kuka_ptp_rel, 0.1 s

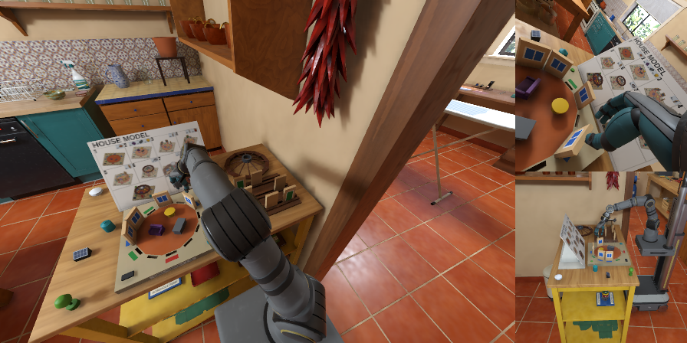R joints -49 25 -44 89 47 43 -48, 552 185 133, 1 1 -100, 82 58 1, 29, tips 13 19 105, 18 60 105, 4 60 105. Torso joints 472. Base. Camera 16 123 613, 68 -33 -65, -43 -90 0

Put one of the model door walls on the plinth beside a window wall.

PTP_REL {A1 1.09, A2 -0.96, A3 -1.30, A4 1.67, A5 -0.41, A6 -0.63, A7 0.77}
GRIP(29.0)
